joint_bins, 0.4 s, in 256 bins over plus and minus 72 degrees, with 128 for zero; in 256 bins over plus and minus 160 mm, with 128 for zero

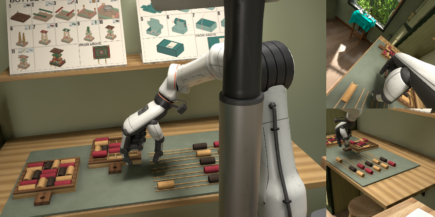R joints -5 8 104 20 76 -116, 544 180 83, 1 1 -100, 14 99 1, 41, tips 21 23 177, 21 109 178, 9 62 105, -14 57 94, -31 55 84. Torso joints 425. Base. Camera -401 340 629, 90 -23 -36, -27 -96 -6

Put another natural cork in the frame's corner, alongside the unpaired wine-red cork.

137 112 148 127 131 117 77 128 128 128 128 128 128 128 128 128 128 128 128 128 128 128 128 128 128 128
